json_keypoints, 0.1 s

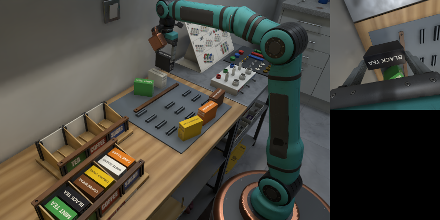R 788 -84 170, 0 0 -100, -100 -1 0, 91. Camera 21 881 780, 48 -62 -62, -77 -64 5
{"arm": {"points": [787.6, -83.8, 290.5, 842.9, -83.2, 170.4, 732.2, -84.1, 170.5]}}

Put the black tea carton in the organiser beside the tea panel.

{"arm": {"points": [777.4, -11.4, 309.9, 831.8, -10.6, 189.8, 722.7, -12.0, 190.0]}}
